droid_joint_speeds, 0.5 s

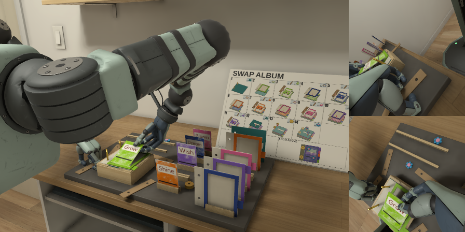R joints 104 22 52 83 35 -44 0, 453 -37 98, -76 50 -42, 55 14 -82, 0, tips 13 35 104, 18 45 105, 3 43 105, -10 41 102. L joints 112 30 25 111 0 -17 -111, 391 109 16, 0 0 -100, 13 99 0, 19, tips 14 -17 91, 14 -62 91, 6 -37 62, -8 -34 55. Torso joints 710. Base. Camera -209 -526 470, 83 45 -33, 47 -88 -3

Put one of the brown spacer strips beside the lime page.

[-0.02, -0.04, -0.02, -0.03, 0.00, 0.01, 0.01, 1.00, 0.000, 0.000, 0.000, 0.000, 0.000, 0.000, 0.000, 0.000, 0.000, 0.000, 0.000, 0.000, 0.00, 0.00, 0.00, 0.00, 0.00, 0.00, 0.00, 0.76, 0.000, 0.000, 0.000, 0.000, 0.000, 0.000, 0.000, 0.000, 0.000, 0.000, 0.000, 0.000, 0.000, 0.000, 0.000, 0.000]
